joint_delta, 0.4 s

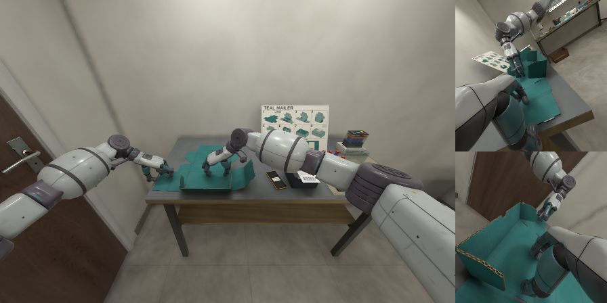R joints 102 26 -79 79 94 -56 -47, 820 52 24, 15 2 -99, 2 100 2, 59, tips 22 18 153, 30 98 155, 6 98 154. L joints 84 49 -51 70 111 -77 -76, 797 329 5, 2 -19 -98, -11 98 -19, 30, tips 24 -23 133, 25 -92 135, 8 -54 93. Torso joints 390. Base. Head 0 34. Camera 235 0 559, 83 0 -56, 0 -100 0

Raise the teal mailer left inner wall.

R490499500494501509494485t506509500i500499500m500500500 L509501488502510506503498t500498500i500500500m500500500 B500500500 E499500
